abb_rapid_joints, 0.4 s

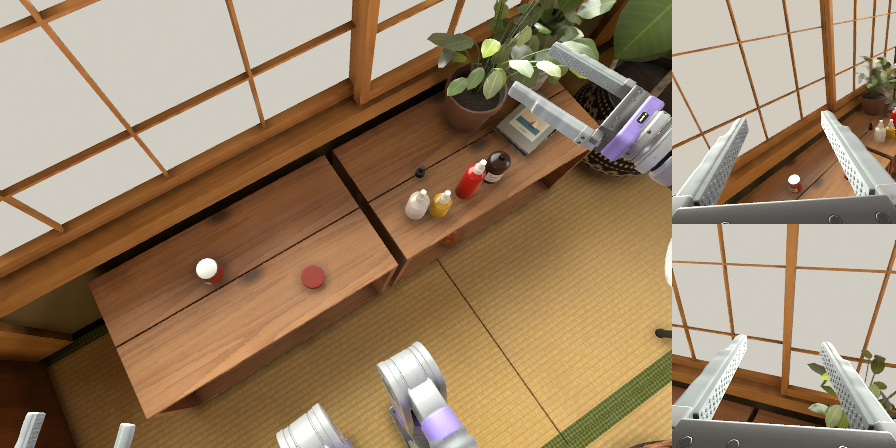R joints 51 19 150 100 66 86, 401 -399 757, 96 26 -7, 25 -97 -6, 80. L joints 50 20 164 97 88 76, 315 262 733, 78 -62 -7, -62 -78 -9, 80. Torso joints 71. Camera 222 17 1226, 28 -17 -94, -52 -85 0
T_ROB_R: MoveAbsJ [50.5,18.8,150.3,99.8,66.0,85.8], vmax, fine, tool0;
T_ROB_R: g_MoveTo 80.0;
T_ROB_L: MoveAbsJ [49.7,20.4,164.3,96.5,88.1,76.2], vmax, fine, tool0;
T_ROB_L: g_MoveTo 80.0;
Set_torso [70.8];

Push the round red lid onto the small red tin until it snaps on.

T_ROB_L: MoveAbsJ [47.8,21.4,164.3,94.4,87.4,77.1], vmax, fine, tool0;
